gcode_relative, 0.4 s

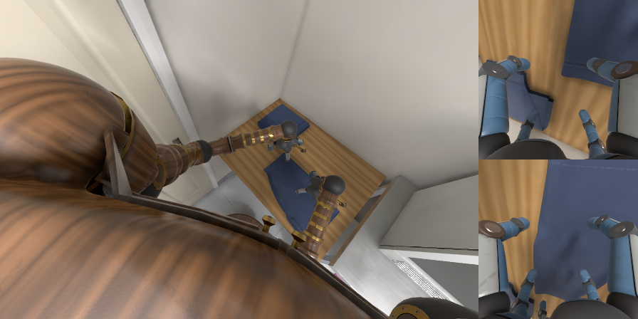R 497 -235 85, 24 -7 -97, -46 87 -17, 150, tips 0 -86 179, 85 0 180, 0 84 179, -86 0 180. L 682 12 105, 30 -8 -95, -82 -53 -22, 151, tips 0 86 179, 84 0 179, 0 -85 179, -85 0 180. Base. Camera 91 29 971, 39 20 -90, 46 -89 0

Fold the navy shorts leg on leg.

T1 G91 G1 X61.1 Y-2.2 Z2.6 A0.3 B0.8 C-2.3 S135.9
T1 M100 (thumb) 0.0 3.3 0.2
T1 M100 (index) -0.5 0.0 -0.1
T1 M100 (middle) 0.0 3.1 0.1
T1 M100 (ring) 0.8 0.0 -0.1
T2 G91 G1 X-48.7 Y16.6 Z-0.8 A-0.2 B-1.4 C-2.8 S122.0
T2 M100 (thumb) 0.0 -10.1 -0.4
T2 M100 (index) -12.5 0.0 -0.4
T2 M100 (middle) 0.0 11.5 -0.5
T2 M100 (ring) 11.5 0.0 -0.5
